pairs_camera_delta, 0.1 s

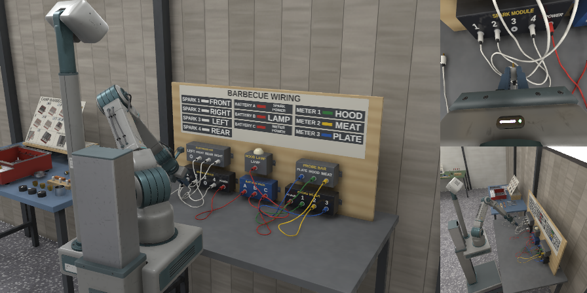R -159 165 2005, 38 57 73, 83 15 -54, 13. Camera 773, -2 -96 -27

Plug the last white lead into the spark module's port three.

position x=+34 y=+17 z=+38 rotation rx=+0.0 ry=-0.7 rz=+0.4 grip=-13
